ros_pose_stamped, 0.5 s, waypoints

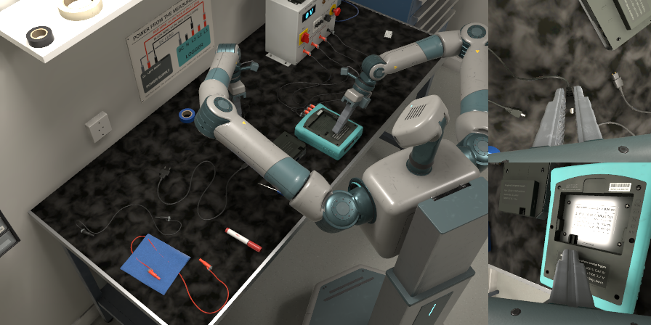R 477 -29 71, -8 51 -85, 38 -78 -50, 0. L 650 285 107, -23 1 -97, -97 4 23, 14. Base. Camera -600 790 1501, 59 -25 -77, -42 -91 -3
right_pose: {position: {x: 0.4770, y: -0.0288, z: 0.0712}, orientation: {x: -0.942, y: -0.197, z: -0.013, w: 0.270}}
right_gripper: {position: 0.0000}
left_pose: {position: {x: 0.6499, y: 0.2851, z: 0.1068}, orientation: {x: 0.688, y: -0.716, z: -0.083, w: 0.078}}
left_gripper: {position: 0.0139}
base: {forward: 0.0000, left: 0.0000, turn_left: 0.000}

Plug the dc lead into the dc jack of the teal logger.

right_pose: {position: {x: 0.4763, y: -0.0277, z: 0.0605}, orientation: {x: -0.943, y: -0.197, z: -0.011, w: 0.267}}
left_pose: {position: {x: 0.6216, y: 0.1808, z: 0.1064}, orientation: {x: 0.929, y: -0.296, z: -0.071, w: 0.212}}
left_gripper: {position: 0.0000}
base: {forward: -0.0001, left: 0.0000, turn_left: -0.001}
